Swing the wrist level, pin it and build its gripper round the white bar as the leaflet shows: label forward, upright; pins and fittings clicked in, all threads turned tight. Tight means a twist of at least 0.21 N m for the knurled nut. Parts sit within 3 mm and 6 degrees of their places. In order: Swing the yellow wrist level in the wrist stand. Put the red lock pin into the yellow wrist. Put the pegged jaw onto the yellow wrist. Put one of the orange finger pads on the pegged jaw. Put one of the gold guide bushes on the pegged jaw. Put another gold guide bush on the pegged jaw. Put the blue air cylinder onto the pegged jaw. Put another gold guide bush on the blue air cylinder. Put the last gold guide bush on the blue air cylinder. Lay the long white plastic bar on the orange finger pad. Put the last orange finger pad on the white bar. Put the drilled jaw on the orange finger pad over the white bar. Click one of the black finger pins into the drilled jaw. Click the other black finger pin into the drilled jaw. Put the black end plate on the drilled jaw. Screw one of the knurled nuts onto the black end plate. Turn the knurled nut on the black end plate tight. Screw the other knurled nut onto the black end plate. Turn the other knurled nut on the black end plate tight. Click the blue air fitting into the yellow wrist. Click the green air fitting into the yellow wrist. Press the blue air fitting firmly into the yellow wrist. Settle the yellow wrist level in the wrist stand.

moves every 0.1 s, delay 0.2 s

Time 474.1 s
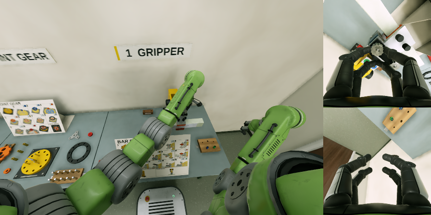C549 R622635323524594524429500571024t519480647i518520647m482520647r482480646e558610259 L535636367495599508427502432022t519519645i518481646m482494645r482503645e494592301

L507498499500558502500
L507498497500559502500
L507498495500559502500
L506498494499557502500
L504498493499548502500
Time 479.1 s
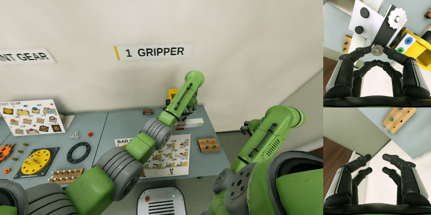C549 R622635323524594524429500571024t519480647i518520647m482520647r482480646e558610259 L542636366505600507447497585022t519519645i518481646m482496645r482505645e495595302

L499498497500510500500
L500498497500511501500
L499498497500511501500
L499498497501509500500
hold
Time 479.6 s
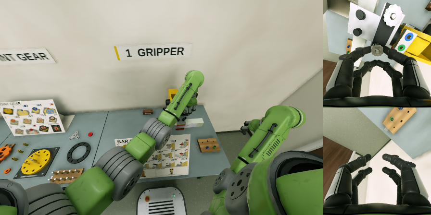C549 R622635323524594524429500571024t519480647i518520647m482520647r482480646e558610259 L542636366506600506459497591022t520519645i518481646m482496645r482505645e495595302

L498498498500502500500
hold
hold
hold
hold
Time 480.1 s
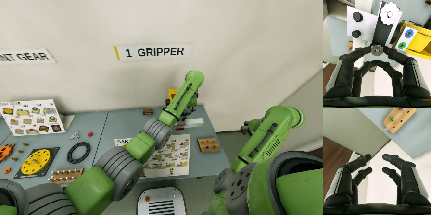C549 R622635323524594524429500571024t519480647i518520647m482520647r482480646e558610259 L542636366506600506466497594022t520519645i518481646m482496645r482505645e494595302

hold
L498497498
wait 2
L498497497500504501500t498468483i501546470
L498497497500507501500i501546470
L498498497500506500500i501546470
L498497497501505500500i501546470
Li502546470
Li502546470
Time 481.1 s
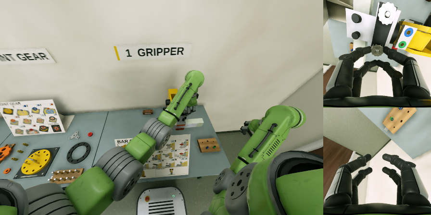C549 R622635323524594524429500571024t519480647i518520647m482520647r482480646e558610259 L542636365506600505471497596022t519519645i518481646m482496645r482505645e494595302

Li502546470
Li502546470
L499497498500501500500i502546470
Li502546470
Li502546470
Li502546470
Li502546470
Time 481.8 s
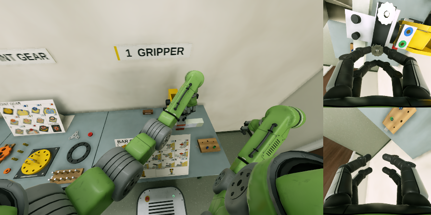C549 R622635323524594524429500571024t519480647i518520647m482520647r482480646e558610259 L542636365506600505473497596022t519519645i518481646m482496645r482505645e494596302

Li502546470
Li502546470
Li502546470
Li502546470
Li502546470
Li502546470
Li502546470
L499497497500503500500i502546470
L499497497500505500500i502546470
L499497497500506501500i502546470
L499497497500505501500i502546470
L499497497500504500500i502546470
Li502546470
